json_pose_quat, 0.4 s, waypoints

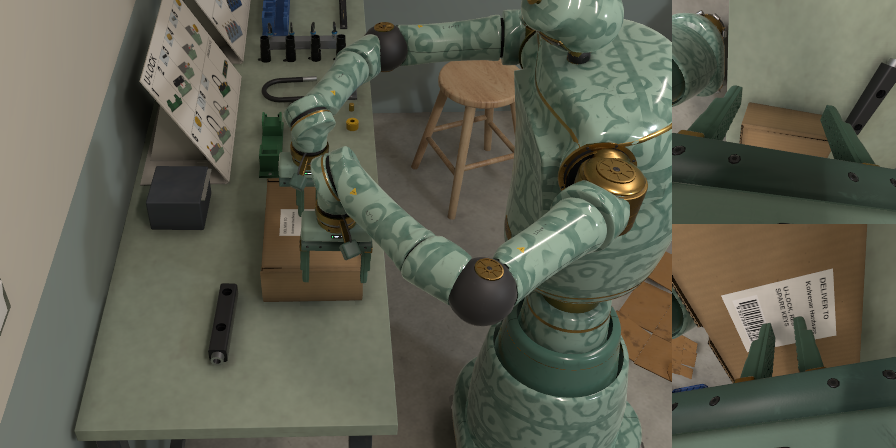R 542 7 959, 3 0 -100, 100 -1 3, 22. L 498 240 1018, 4 0 -100, 100 -1 4, 85. Base. Camera 503 1275 2058, -1 -74 -67, -100 2 -1
{"right": {"position": [0.542, 0.007, 0.959], "rotation": [0.010, 0.709, 0.705, 0.009], "gripper": 0.022}, "left": {"position": [0.498, 0.240, 1.018], "rotation": [0.014, 0.710, 0.704, 0.014], "gripper": 0.085}, "base": [0.000, 0.000, 0.000]}

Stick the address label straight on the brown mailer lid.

{"right": {"position": [0.514, -0.047, 1.003], "rotation": [0.009, 0.703, 0.711, 0.010], "gripper": 0.061}, "left": {"position": [0.497, 0.239, 1.018], "rotation": [0.019, 0.710, 0.704, 0.019]}}
